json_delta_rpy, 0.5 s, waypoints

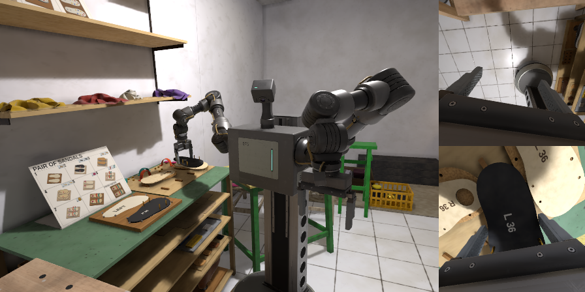R 29 -646 111, -9 -3 -100, -100 3 9, 98. L 456 438 221, 0 0 -100, 0 -100 0, 110. Base. Camera 1104 695 568, -71 -67 -22, -68 73 -5

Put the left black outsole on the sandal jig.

{"right": {"position": {"x": 0.1, "y": 0.1, "z": 0.8}, "rotation": {"roll": 0.1, "pitch": 0.0, "yaw": 0.0}, "grip": 0.80}, "left": {"position": {"x": 0.1, "y": 0.0, "z": 0.0}}, "base": {"forward": 0.0, "left": 0.0, "turn_left": 2.7}}
